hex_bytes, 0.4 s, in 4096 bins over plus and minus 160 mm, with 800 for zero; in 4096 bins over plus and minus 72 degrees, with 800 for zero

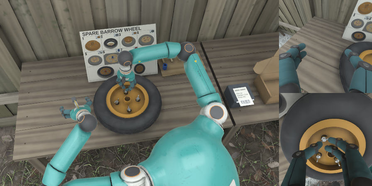R -56 1131 773, 0 100 0, 96 0 -27, 9, tips 0 -16 146, 12 15 147, -12 4 144. L -291 1046 613, -43 58 69, 85 1 52, 105, tips 0 62 145, 12 -60 147, -12 -60 147. Base. Camera 1246, 1 84 55, 100 -1 0

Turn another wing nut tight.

7F88217FD80780736CEDF8008008008008008008008008008008008008008008002BC800800800800800800800800800800800800
